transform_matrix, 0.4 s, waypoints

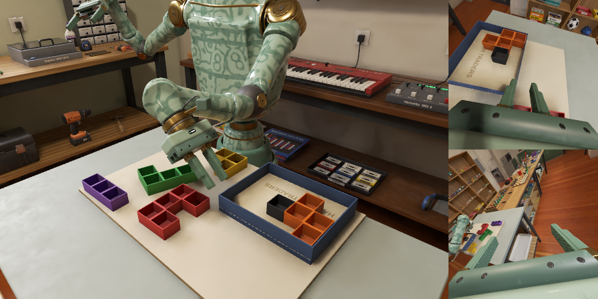R 435 -410 1135, 79 45 -42, 39 -89 -23, 110. L 611 423 905, -1 72 -69, 100 0 -1, 28. Camera 1000 815 1275, -64 -60 -48, -67 74 -3
right matrix: 0.478 0.385 0.789 0.435 -0.021 -0.893 0.449 -0.410 0.878 -0.231 -0.419 1.135; gripper: 0.110
left matrix: 0.007 1.000 -0.007 0.611 0.689 0.000 0.724 0.423 0.724 -0.010 -0.689 0.905; gripper: 0.028

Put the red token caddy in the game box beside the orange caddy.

right matrix: 0.477 0.386 0.789 0.435 -0.021 -0.893 0.449 -0.410 0.878 -0.231 -0.418 1.135
left matrix: 0.002 1.000 -0.019 0.647 0.637 0.013 0.771 0.315 0.771 -0.014 -0.637 0.886
